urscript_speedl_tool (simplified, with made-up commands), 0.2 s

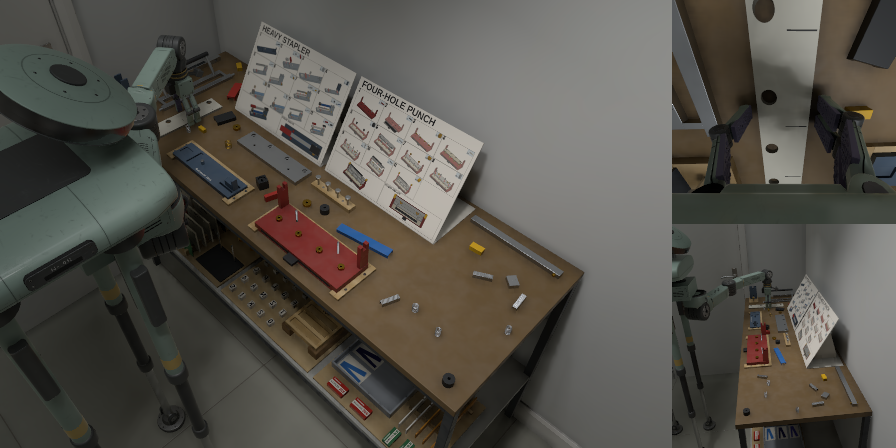R -496 1182 1609, 0 100 0, 67 0 -74, 81. Base. Camera 1201, 0 73 68, 100 0 0

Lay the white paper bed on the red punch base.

speedl(in_tool([0.000, 0.000, 0.000, 0.00, 0.00, 0.00]), a=5)
rq_move(169)
set_base([0.000, 0.000, 0.00])
